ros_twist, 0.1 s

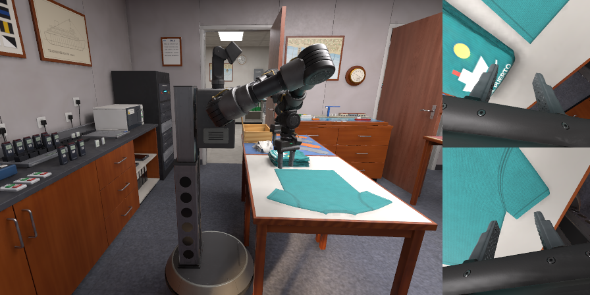R 366 -214 155, 0 0 -100, -89 -46 0, 54. L 421 160 161, 0 0 -100, -91 -41 0, 54. Base. Camera 78 -1188 509, -1 96 -27, 100 1 0

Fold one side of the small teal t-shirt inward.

right_twist: {linear: {x: -0.065, y: -0.034, z: -0.121}, angular: {x: 0.00, y: -0.01, z: -0.55}}
right_gripper: {position: 0.049}
left_twist: {linear: {x: -0.005, y: -0.068, z: -0.122}, angular: {x: 0.00, y: 0.00, z: -0.55}}
left_gripper: {position: 0.048}
cmd_vel: {linear: {x: 0.000, y: 0.000}, angular: {z: 0.00}}
